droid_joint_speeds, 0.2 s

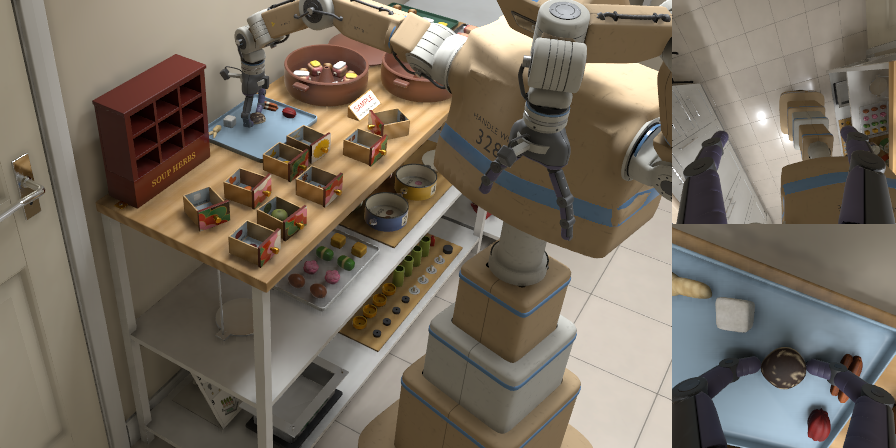R joints -39 99 -42 46 -11 50 -123, 91 -795 5, 0 0 -100, -86 -51 0, 47, tips 0 -32 132, 0 31 132. L joints 163 -2 -146 78 -66 81 -123, 364 187 418, 0 0 -100, 0 -100 0, 126, tips 0 75 146, 0 -74 147. Torso joints 547. Base. Camera 1266 682 1158, -56 -55 -62, -72 69 4

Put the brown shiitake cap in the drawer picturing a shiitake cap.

[0.04, 0.00, -0.04, 0.01, 0.00, -0.01, 0.00, 0.77, 0.000, 0.000, 0.000, 0.000, -0.009, -0.004, 0.01, 0.02, 0.01, 0.01, 0.00, -0.01, 0.00, 0.00, 0.000, 0.000, 0.000, 0.000, 0.000, 0.000, 0.000, 0.000, 0.000, 0.00]
